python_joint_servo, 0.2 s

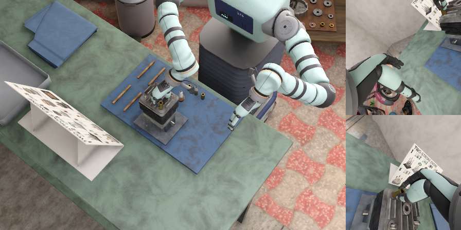R joints 129 18 -97 50 -125 104 -125, 640 36 244, 1 0 -100, 87 -50 1, 2, tips 10 30 105, 15 51 105, 5 38 58. L joints 71 73 -15 103 118 -121 70, 540 307 286, 0 0 -100, -98 18 0, 81, tips 13 7 104, 17 -86 105, 3 -86 105. Torso joints 178. Base. Camera 1276 623 1719, -37 -31 -87, -62 79 -2
right.servo_j([2.258, 0.308, -1.699, 0.878, -2.173, 1.808, -2.182])
right.gripper.move(0.002)
right.move_thumb(0.010, 0.030, 0.105)
right.move_index(0.015, 0.051, 0.105)
right.move_middle(0.005, 0.038, 0.058)
left.servo_j([1.245, 1.271, -0.261, 1.805, 2.055, -2.113, 1.221])
left.gripper.move(0.081)
left.move_thumb(0.013, 0.007, 0.104)
left.move_index(0.017, -0.086, 0.105)
left.move_middle(0.003, -0.086, 0.105)
torso.move(0.178)
base.move(0.000, 0.000, 0.000)

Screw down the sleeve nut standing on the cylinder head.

right.servo_j([2.257, 0.310, -1.700, 0.882, -2.174, 1.808, -2.179])
right.gripper.move(0.000)
right.move_thumb(0.015, 0.034, 0.103)
right.move_index(0.014, 0.047, 0.104)
left.gripper.move(0.080)
left.move_thumb(0.013, 0.008, 0.104)
